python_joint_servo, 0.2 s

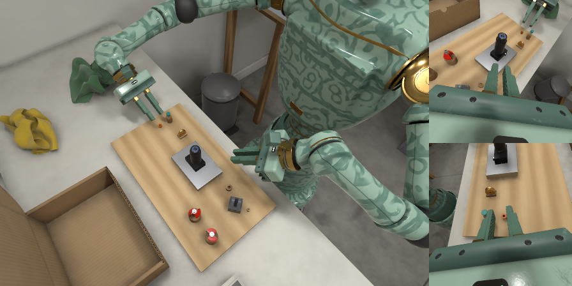R joints 86 36 -74 56 -86 104 -122, 595 -189 68, -18 75 -64, 97 24 1, 22. L joints 55 46 -40 129 -139 75 -9, 502 93 136, 49 -66 -57, -80 -60 0, 11. Torso joints 260. Base. Camera 729 306 697, -31 -42 -85, -83 56 2
right.servo_j([1.496, 0.636, -1.288, 0.969, -1.506, 1.817, -2.128])
right.gripper.move(0.022)
left.servo_j([0.965, 0.808, -0.706, 2.253, -2.424, 1.301, -0.158])
left.gripper.move(0.011)
torso.move(0.260)
base.move(0.000, 0.000, 0.000)

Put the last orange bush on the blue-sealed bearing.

right.servo_j([1.520, 0.588, -1.336, 0.858, -1.533, 1.886, -2.252])
left.servo_j([0.966, 0.807, -0.707, 2.253, -2.425, 1.302, -0.158])
